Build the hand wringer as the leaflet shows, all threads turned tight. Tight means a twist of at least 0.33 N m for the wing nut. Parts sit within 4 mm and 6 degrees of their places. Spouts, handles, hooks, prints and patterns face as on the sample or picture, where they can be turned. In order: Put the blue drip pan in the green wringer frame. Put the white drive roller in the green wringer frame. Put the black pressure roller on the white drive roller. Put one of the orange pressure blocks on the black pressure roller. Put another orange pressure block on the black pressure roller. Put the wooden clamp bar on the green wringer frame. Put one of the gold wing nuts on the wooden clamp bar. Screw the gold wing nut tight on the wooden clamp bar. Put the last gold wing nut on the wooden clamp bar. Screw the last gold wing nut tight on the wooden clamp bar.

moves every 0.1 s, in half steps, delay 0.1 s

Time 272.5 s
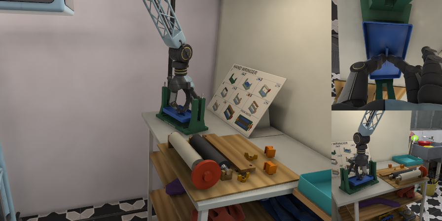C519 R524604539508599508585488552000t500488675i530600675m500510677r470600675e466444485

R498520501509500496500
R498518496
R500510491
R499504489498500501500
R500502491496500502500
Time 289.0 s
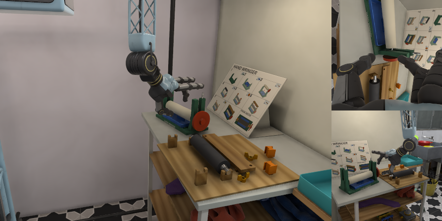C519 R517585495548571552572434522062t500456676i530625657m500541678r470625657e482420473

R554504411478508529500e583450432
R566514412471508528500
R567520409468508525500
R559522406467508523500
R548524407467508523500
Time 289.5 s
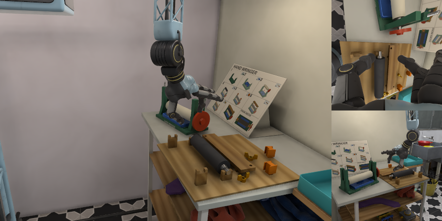C519 R531588471533589532586458528062t500456676i530625657m500541678r470625657e500411457

R542524408468508520500
R533522417472506516500
R523518433481504512500
R513514454487502506500
R507510470493502504500
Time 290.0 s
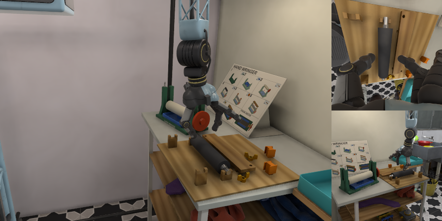C519 R539594450521597510593477530062t500456676i530625657m500541678r470625657e510412448

R504504485
R503502492
R502500495
R500500496
R501500497
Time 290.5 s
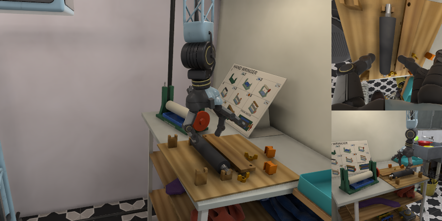C519 R540595447520598507593479530062t500456676i530625657m500541678r470625657e511412447

hold
hold
hold
R501512502
R504528503
R508546503498500501500
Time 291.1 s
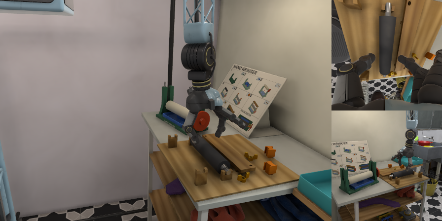C519 R540597447520598507593479530062t500456676i530625657m500541678r470625657e512415448

R510554502
R510552502
R508542503
R505528502
R503514501
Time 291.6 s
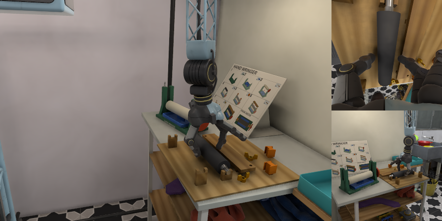C519 R542609447519598506593480531062t500456676i530625657m500541678r470625657e515426449

hold
R500500500
Rt500502500m500499501
Rt500505500m500496501
hold
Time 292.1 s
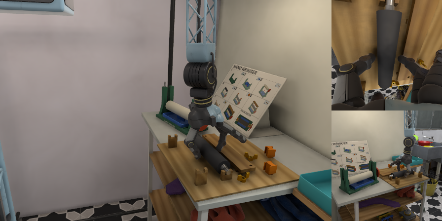C519 R542610447520598507593479531060t500458676i530625657m500540678r470625657e515427449

Rt500505500m500495500
Rt500505500m500494500
Rt500505500m500494500
Rt500505500m500494500
Rt500501500m500499500
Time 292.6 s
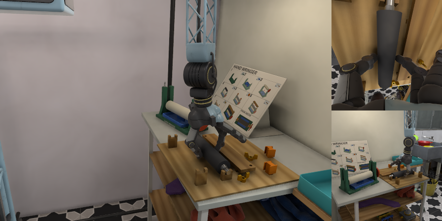C519 R542610447520598507593479531047t500463676i530625657m500533679r470625657e515427449

Rt500512497i500497503m500482494r500497503
Rt500524492i500493506m500464485r500493506
Rt500533487i500493506m500452477r500493506
Ri500492506m500454478r500492506
Rt500533488i500492506m500453478r500492506
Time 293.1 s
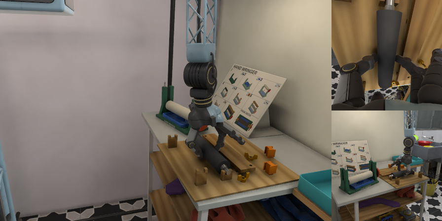C519 R542610447519598507593479531043t500465675i530617663m500531677r470617663e515427450

Rt500532488i500492506r500492506
Ri500492505r500492505
R500496500i500492505r500492505
R500484500i500492505r500492505
R499468503i500492505r500492505
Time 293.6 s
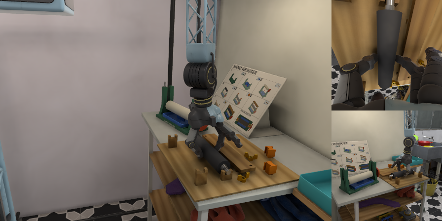C519 R542609447519598507593479531043t500465675i530605671m500531677r470605671e515427449

R497446513501500497500
R493428526502500495500
R488414544505500487500e423432543
R484408557506498481500e396434560
R480410568506496477500e391440559
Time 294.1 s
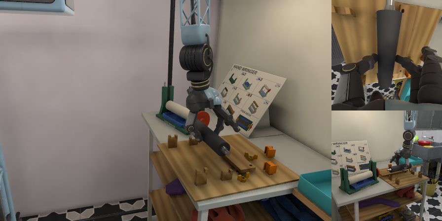C519 R541591456527596510591471530043t500465675i530600675m500531677r470599675e501411456

R482414571507496474500e398446546
R482422571509496473500e397458544
R480428577509494473500e386468550
R478434587509494473500
R475442595509494473500
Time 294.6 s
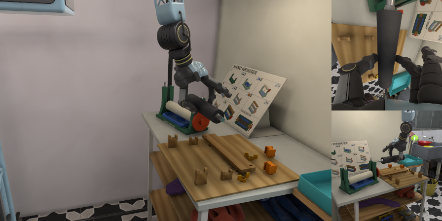C519 R536572476547586519580449531043t500465675i530599675m500531677r470599675e474400468

R475450599510494475500
R475458604510492475500
R477466607506488481500
R475476608504486489500
R478482609499486503500
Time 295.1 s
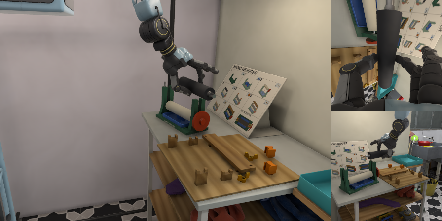C519 R530562503559576529568435533043t500465675i530599675m500531677r470599675e448402477

R480488608495488512500
R481494610489490519500
R479502611488492521500
R480510599490494521500
R484518577494496514500
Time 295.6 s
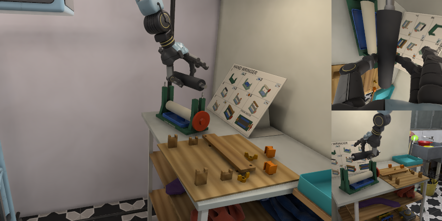C519 R525563531544586526574449544043t500465675i530599675m500531677r470599675e445404479

R490522547497498508500
R494520523499498503500
R496512506499498503500
R500506500
hold
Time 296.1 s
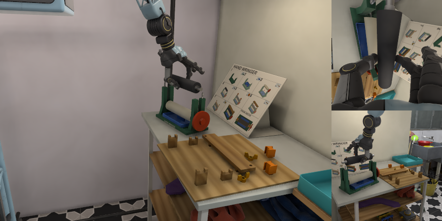C519 R523568538540588524575453546043t500465675i530599675m500531677r470599675e446410481

R499500498
hold
hold
hold
hold
R498508496505500502500
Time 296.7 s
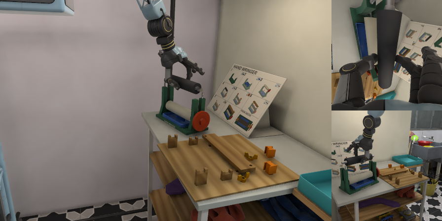C519 R523569538540588525575453546043t500465675i530599675m500531677r470599675e446410481

R496522497509500505500
R498532496507500505500
R499534498504500504500
R496532497
R500528496
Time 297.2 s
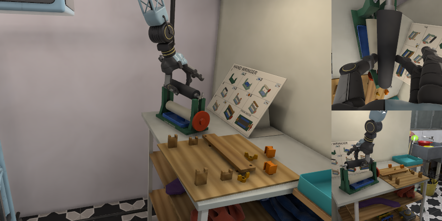C519 R523577538537588528577453544043t500465675i530599675m500531677r470599675e456414481

R500528496499500498500
R500530496496500497500
R497534499494500496500
R498538501494500496500
R498532501496500496500
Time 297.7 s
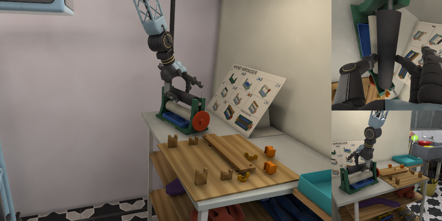C519 R523586538539589525576454546043t500465675i530599675m500531677r470599675e452424485

R499522498
R499510498
R499504498
hold
hold
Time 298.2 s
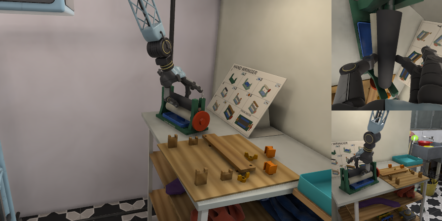C519 R523590538540588525575453546043t500465675i530599675m500531677r470599675e450428486

hold
hold
hold
hold
R500500500t500526491m500462484
Rt500510498m500484496
